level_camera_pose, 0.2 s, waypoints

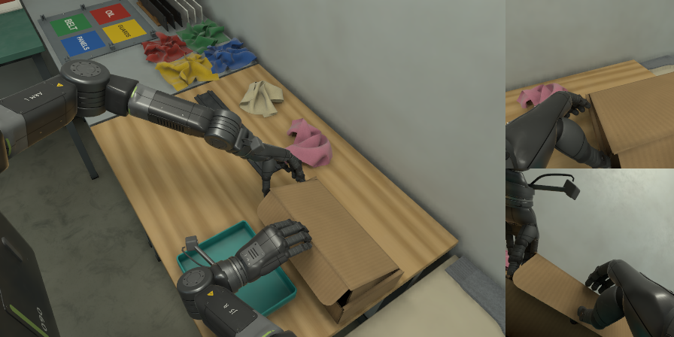R 81 714 420, 68 60 43, 51 -80 31, 38, tips 15 20 124, 21 73 126, 4 74 125, -13 74 122, -28 76 109. L 78 755 592, 26 88 -40, -82 -2 -57, 91, tips 18 7 124, 21 -99 125, 4 -99 125, -13 -100 122, -27 -96 106. Base. Camera 841, 0 76 65, 100 0 0
R520678355568560543551420531038t500500500i500500500m500500500r500500500l500500500 L519689398526588460418498443091t500500500i500500500m500500500r500500500l500500500 B500500500

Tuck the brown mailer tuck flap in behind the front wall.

R521678355568559543551420531039t501498500 L519692397526588461418499443090t495496500l500498499
